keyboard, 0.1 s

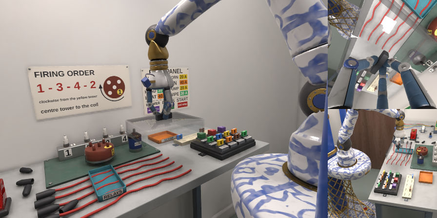R -14 126 614, 0 100 1, -57 -1 82, 6, tips 0 -19 146, 3 5 145, -7 5 143. Base. Camera 304, -1 17 99, 100 6 0

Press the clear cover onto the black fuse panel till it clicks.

> d20 w11 z12
